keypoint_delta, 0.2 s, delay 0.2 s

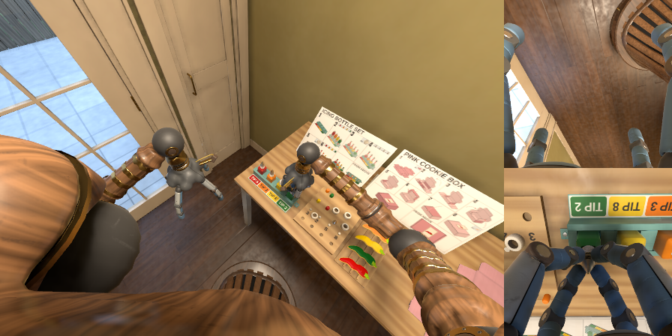R 207 817 425, 0 100 0, 4 0 100, 18, tips 0 -19 179, 19 0 179, 0 19 178, -18 0 179. L -229 667 342, 0 100 -1, 96 0 -29, 195, tips 0 110 179, 110 0 179, 0 -110 179, -110 0 179. Base. Camera 935, 0 83 56, 100 0 0

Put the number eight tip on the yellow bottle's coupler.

R504470497501499494500500506t500498500i502500500m500504500r496500500 L500500500500500500500500500 B500500500
